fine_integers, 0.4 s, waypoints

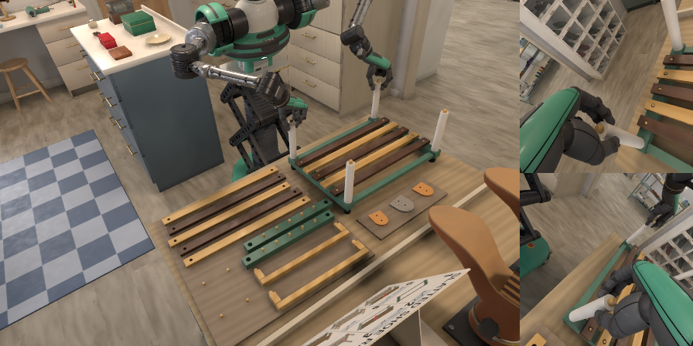R 536 -198 189, -1 -1 -100, -19 98 -1, 15, tips 15 31 124, 23 61 124, 6 62 124, -9 40 60, -21 39 54. L 539 201 187, -1 0 -100, -59 -81 0, 16, tips 17 -31 124, 23 -61 124, 6 -62 124, -10 -40 62, -21 -39 56. Base. Camera 1360 -763 839, -68 35 -65, 53 84 -11
53576,-19808,18861,3015,-31132,116,1533,1498,3100,12364,2324,6076,12450,583,6190,12401,-937,3986,6001,-2059,3916,5439,53873,20147,18714,-29832,9800,149,1589,1714,-3062,12384,2310,-6112,12407,559,-6190,12435,-984,-4044,6220,-2082,-3937,5587,0,0,0

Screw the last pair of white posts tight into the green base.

53612,-19724,18818,-9007,-29981,93,95,1608,4786,11868,2231,5394,12247,619,5512,12205,-1035,4082,5712,-2059,4016,5239,53932,20225,18669,-24004,20271,140,135,1521,-5331,11589,2234,-5425,12221,531,-5097,12037,-976,-4143,5771,-2071,-3984,5246,-12,55,4
